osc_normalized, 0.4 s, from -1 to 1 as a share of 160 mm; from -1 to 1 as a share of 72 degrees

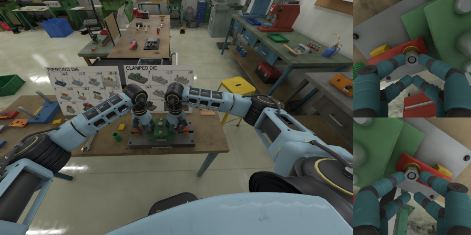R 440 -116 107, -8 -1 -100, 24 -97 -1, 19, tips 18 -18 131, 19 18 131, -19 10 129, -19 -10 129. L 481 40 106, -7 5 -100, -63 -78 0, 15, tips 19 15 130, 19 -16 131, -19 -6 127, -19 7 127. Base. Camera 127 -22 623, 59 -18 -79, -28 -96 0

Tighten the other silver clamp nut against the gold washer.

[0.038, -0.071, -0.001, 0.001, 0.000, 0.504, 0.53, 0.000, -0.015, 0.000, 0.000, 0.015, 0.000, 0.000, 0.050, 0.006, 0.000, -0.050, 0.006, 0.000, 0.000, 0.000, 0.001, 0.001, -0.006, 1.00, 0.000, 0.024, 0.015, 0.000, -0.041, 0.021, 0.000, -0.041, 0.022, 0.000, 0.028, 0.013, 0.000, 0.000, 0.000]
